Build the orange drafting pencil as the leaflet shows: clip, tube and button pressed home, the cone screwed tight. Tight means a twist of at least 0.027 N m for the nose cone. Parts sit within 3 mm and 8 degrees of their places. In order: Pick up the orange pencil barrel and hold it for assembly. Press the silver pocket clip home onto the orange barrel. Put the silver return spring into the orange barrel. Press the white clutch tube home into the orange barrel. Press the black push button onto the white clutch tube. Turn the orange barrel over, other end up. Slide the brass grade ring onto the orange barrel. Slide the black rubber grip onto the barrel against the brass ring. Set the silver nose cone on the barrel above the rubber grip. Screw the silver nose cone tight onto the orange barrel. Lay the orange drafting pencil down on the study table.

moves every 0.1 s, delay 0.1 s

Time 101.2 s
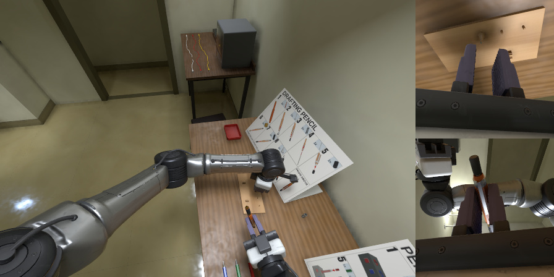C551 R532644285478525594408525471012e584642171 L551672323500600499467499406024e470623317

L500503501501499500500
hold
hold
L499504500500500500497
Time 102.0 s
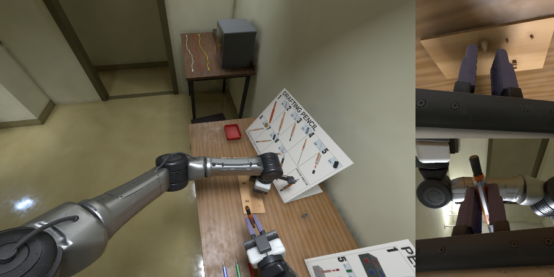C551 R532644285478525594408525471012e584642171 L551679324500600500469500405021e470625315

L500517500
L500511500
L500506500
L500503500
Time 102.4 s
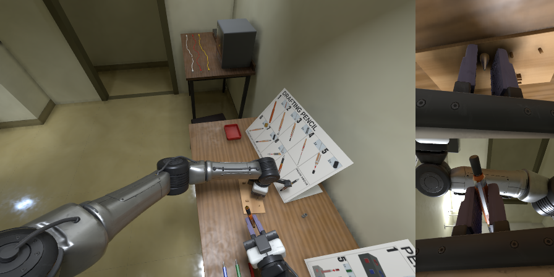C551 R532644285478525594408525471012e584642171 L551685324500600500469500405021e471627313

L500501500
hold
L500499500500500500479
L500500500
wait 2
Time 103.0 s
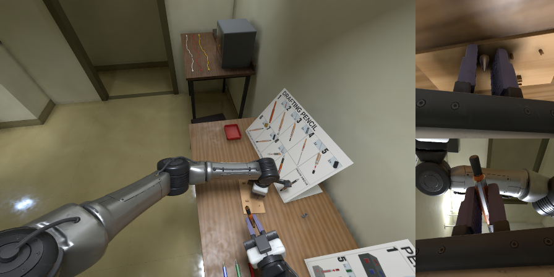C551 R532644285478525594408525471012e584642171 L551686324500600500469500405021e471628313

hold
hold
hold
hold
L500495500
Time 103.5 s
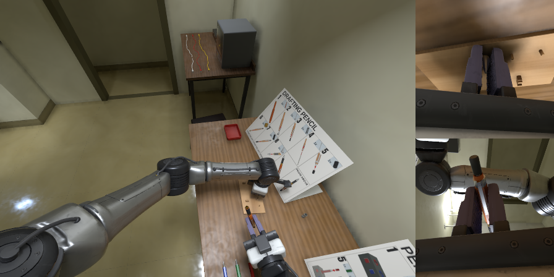C551 R532644285478525594408525471012e584642171 L551686324500600500469500405010e471628312

L500488500
L499479500
L498471498499501499500
L495461494498503497500
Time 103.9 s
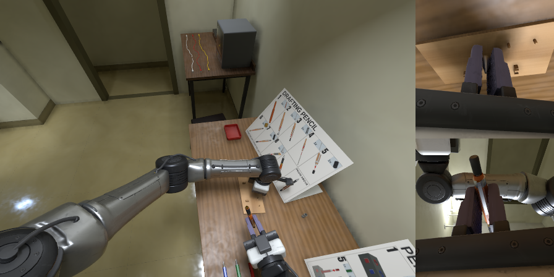C551 R532644285478525594408525471012e584642171 L551679323500600500469500405010e470626314

L492452490498506496500
L488446486497508495500
L486444483497509494500
L485446481497509494500
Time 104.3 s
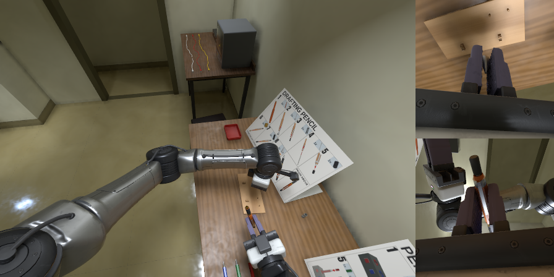C551 R532644285477525594408525471012e584642171 L547657318508600497460500408010e463622320

L486448481497509494500
L486445481497510493500e488480515
L484444480497510492500e487472518
L482452478497510492500e486479514
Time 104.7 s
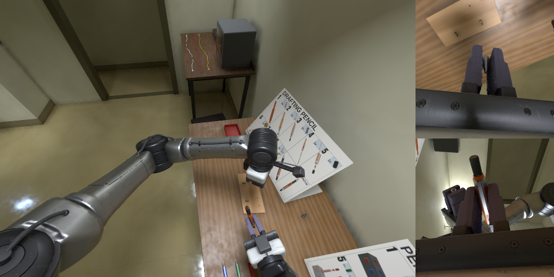C551 R532644285478525594408525471012e584642171 L540633310518598491447502415010e457616326

L479462474497509493500
L475475468497509493500
L473486465498509493500
L477499468498507494500
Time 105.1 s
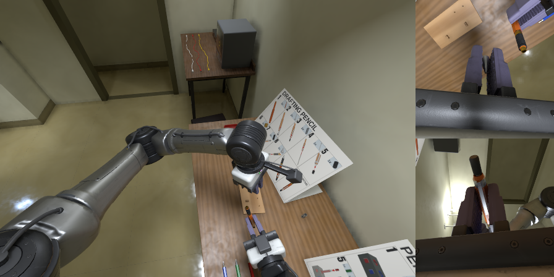C551 R532645285478525594408525471012e584642171 L530618297527595485437506423010e450611330

L484507475499505496500
L493511484499503498500
L500511493
L502509497
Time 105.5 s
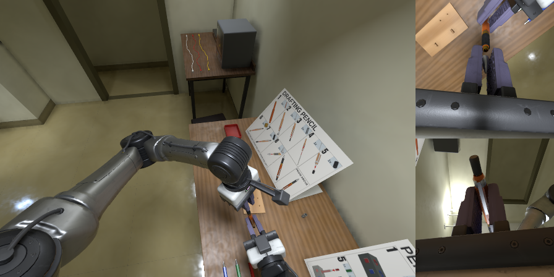C551 R532645285478525594408525471012e584642171 L524621288531593482432509427010e445614329

L502506499
hold
L500501500
hold
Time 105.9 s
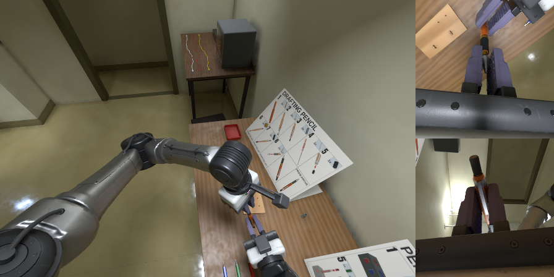C551 R532645285478525594408525471012e584642171 L525624288531593482432509427010e445616328

hold
L500501500
L499502501
hold
L500501501
hold
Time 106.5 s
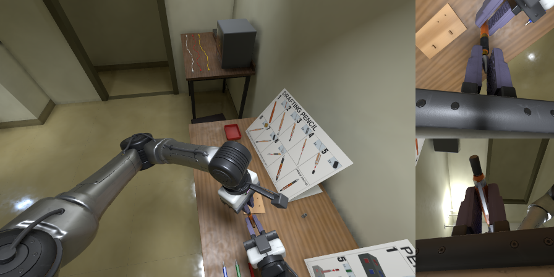C551 R532645285478525594408525471012e584642171 L525624288531593482432509427010e444616328

L501502499
L502502499
L502502499
L501502499
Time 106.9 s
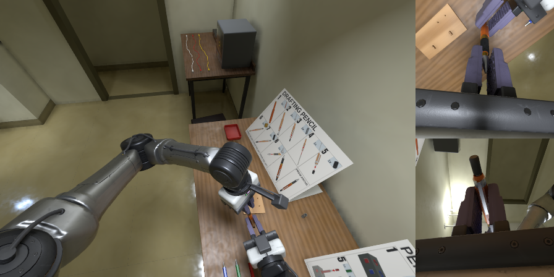C551 R532645285478525594408525471012e584642171 L525625288531593482432509427010e444617328

L500503499
L500502500
hold
hold
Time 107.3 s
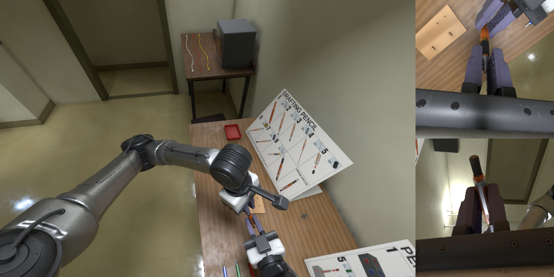C551 R532645285478526594408526471012e584642171 L526626287531593482432509427010e445617328

L500501500507521496500
L500501500515542491500
L500500500517549490500
L500500500517550491500
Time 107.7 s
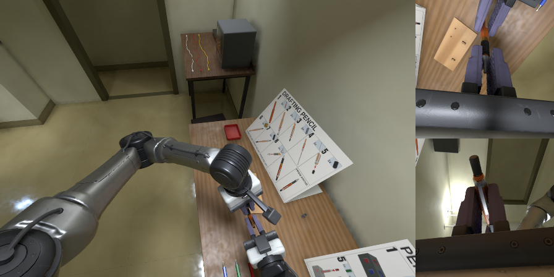C551 R532645285478526594408526471012e584642171 L526626288532593482410523462010e444615329

L500501500517550491500
L500501500517550490500
L499501500517550490500
L499500500517549491500
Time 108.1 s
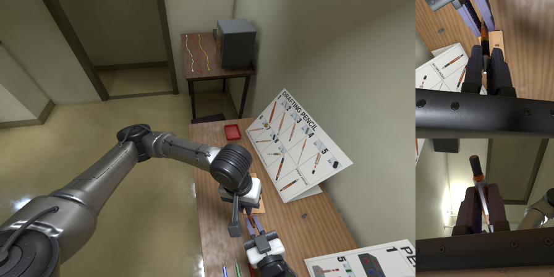C551 R532645285478526594408526471012e584642171 L526626288532593482416536541010e443609332

L500500500517550491500
L500501500517550491500
L499501500517550491500
L499501500516547491514
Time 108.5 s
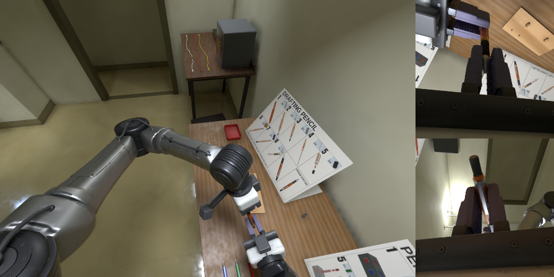C551 R532645285478526594408526471012e584642172 L526626288532593483475526593010e443605334

L499501500511535494507
L500500500507521497500
L500500500503509499500
L500500500
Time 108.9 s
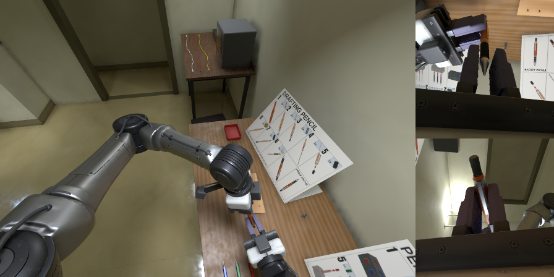C551 R532645285478525594408526471012e584642172 L526626288531593482521511597020e442602335

L500500500500500500500
hold
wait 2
L500500500493479504500
L500500500486458508500e501511496
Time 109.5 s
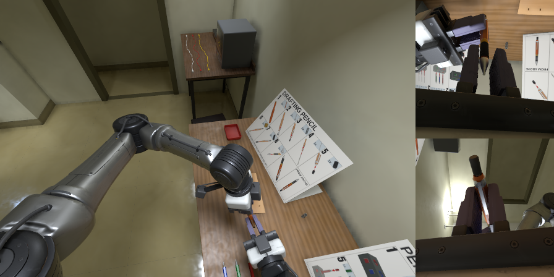C551 R532645285478525594408525471012e584642171 L526626287531593482522511597017e442602335

L500500500483451509500
L500500500483450509500
L500500500484450510500
L500500500483450510500
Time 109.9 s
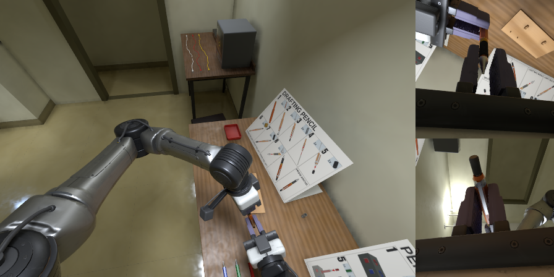C551 R532645285478525594408525471012e584642171 L526626288532593482453532583017e442606333

L500500500483450509500
L500501500483451510500
L500500500483451510500
L500500500484450510500
